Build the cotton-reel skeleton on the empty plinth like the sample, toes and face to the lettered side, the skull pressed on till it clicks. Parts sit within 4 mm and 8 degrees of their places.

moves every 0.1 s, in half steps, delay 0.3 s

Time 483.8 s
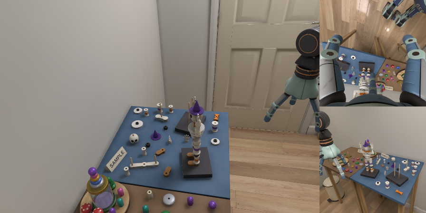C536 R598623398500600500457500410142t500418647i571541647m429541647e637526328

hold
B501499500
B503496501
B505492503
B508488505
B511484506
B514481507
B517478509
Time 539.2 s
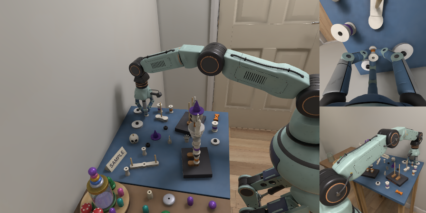C536 R466678491501600500418500442012t500487647i514507647m488507647e542594455

R542434506
R564436509i494498497m505497497
R582446509500502500500
R590454508t500504498i494497497
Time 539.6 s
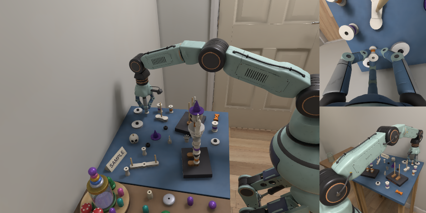C536 R469669492500600500418500442012t500487647i514507647m488507647e546583454

R590456502m506497497
R590456492500502498500
R585454479
R581454465500502498500
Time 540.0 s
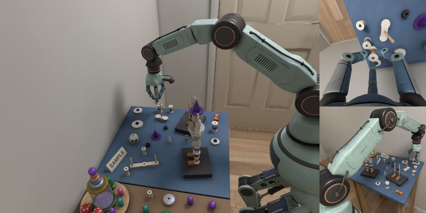C536 R487658493499600500418500443012t500487646i513508647m488507646e559561452

R576456453500502498500
R572456445500502498500
R564458439
R556464442498502498500
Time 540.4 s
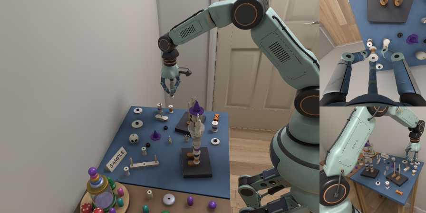C536 R506648488499600501417500444012t500487646i513508647m488507646e573544444

R546470452
R531478467
R519486479
R508494490
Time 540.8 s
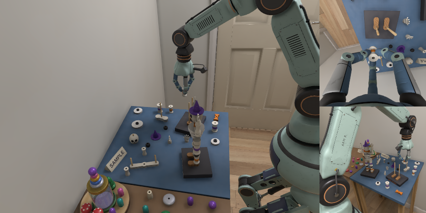C536 R519639475499600501416500445012t500487646i513508647m488507646e586535434

hold
hold
hold
hold
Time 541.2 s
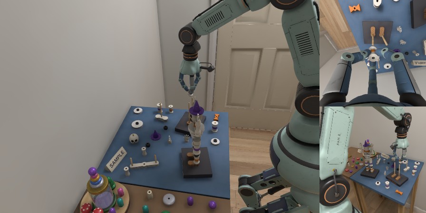C536 R523637471500600500416500445012t500487646i513508647m488507646e589533432

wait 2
R510504498498500500500
R518510495496500500500
R514514495496500500500
R506518498
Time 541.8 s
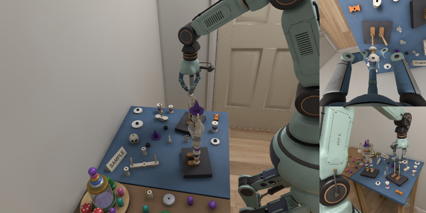C536 R523637471500600500416500445012t500487646i513508647m488507646e589533432

R500526500
R500534500
R500546500
R500554500
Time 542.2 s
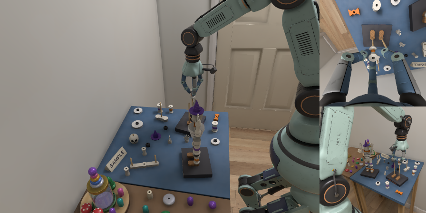C536 R525640470500600498416499445012t500487646i513508647m488507646e589533433

R500560500
R500562500
R500560500
R500558500
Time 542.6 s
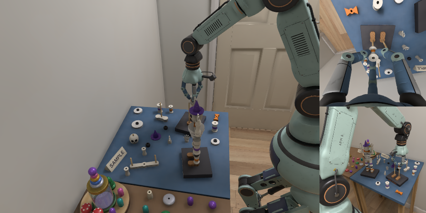C536 R525651470500600498416499445012t500487646i513508647m488507646e583536436

R500550500
R500540500
R500524500
R500512500
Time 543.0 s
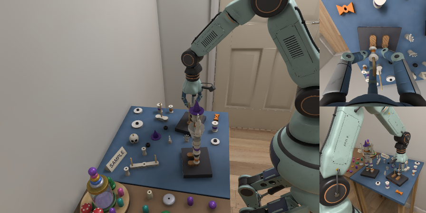C536 R525664470500600498416499445012t500487646i513508647m488507646e577541440

hold
hold
hold
Rt500503499i495497498m504498499
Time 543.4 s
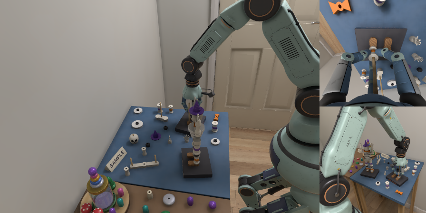C536 R525669470500600498416499445012t500487646i513508647m488507646e575542441

Rt500501499i498499499m501499499
Rt500499500i501501500m499501500
Rt500497500i503502500m497502500
Rt500495500i504503500m496503500
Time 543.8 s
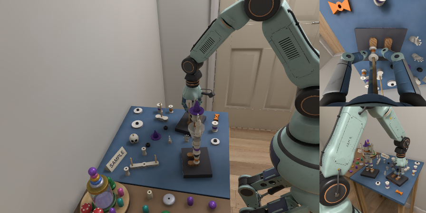C536 R525669470500600498416499445013t500487646i514508647m488507647e575542440

Rt500490500i508505500m491505500
Ri506503500m493504500
hold
hold
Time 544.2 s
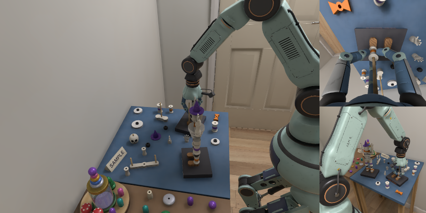C536 R525669470500600498416499445023t500481646i518510647m483510647e575542441

hold
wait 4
R500484500
R500462500
R500434500
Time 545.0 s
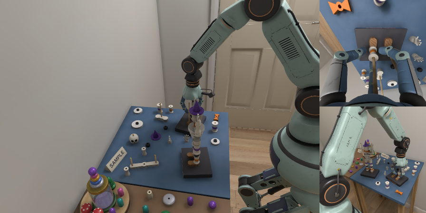C536 R525669470500600498416499445033t500475646i522512647m479512647e575542441

R500412500
R498406504500502500500
R492420508
R477454521500506498500
